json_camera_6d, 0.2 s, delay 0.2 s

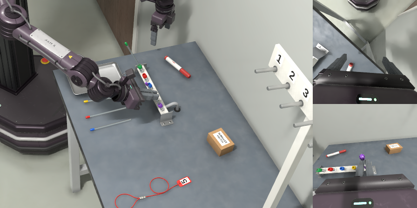R -8 -30 1756, 80 7 60, 38 71 -59, 5. L 17 -278 2058, -9 66 74, 46 -63 62, 110. Camera 1409, 9 -66 -74
{"right": {"position": [-0.008, -0.030, 1.756], "rotation": [0.468, -0.697, -0.544, 0.377, 0.714, -0.591], "gripper": 0.005}, "left": {"position": [0.017, -0.278, 2.058], "rotation": [-0.881, -0.402, 0.250, 0.465, -0.633, 0.619], "gripper": 0.110}}

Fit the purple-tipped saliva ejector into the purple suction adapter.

{"right": {"position": [-0.007, -0.028, 1.759], "rotation": [0.478, -0.692, -0.541, 0.377, 0.718, -0.585], "gripper": 0.000}, "left": {"position": [0.019, -0.276, 2.059], "rotation": [-0.881, -0.403, 0.247, 0.463, -0.634, 0.619], "gripper": 0.110}}
